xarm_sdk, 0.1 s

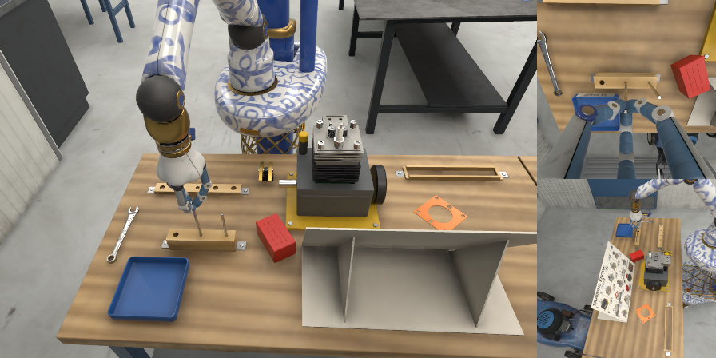R 590 30 894, 0 1 -100, 30 95 1, 0, tips 0 -9 146, 6 3 146, -8 4 146. Base. Camera 1024 341 1450, -68 -22 -70, -26 96 -4
arm.set_servo_cartesian([589.5, 30.3, 893.9, 179.4, -0.1, 162.3])
arm.set_gripper_position(2)
arm.move_thumb(0.0, -9.0, 145.6)
arm.move_index(6.2, 3.3, 145.8)
arm.move_middle(-7.6, 3.9, 145.9)
base.move(0.0, 0.0, 0.0)

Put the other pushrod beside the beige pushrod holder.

arm.set_servo_cartesian([589.1, 30.7, 889.5, 179.4, 0.0, 162.3])
arm.set_gripper_position(0)
arm.move_thumb(0.0, 1.8, 139.8)
arm.move_index(-8.3, -5.0, 136.3)
arm.move_middle(6.6, -5.7, 136.6)
base.move(0.2, 0.0, 0.0)
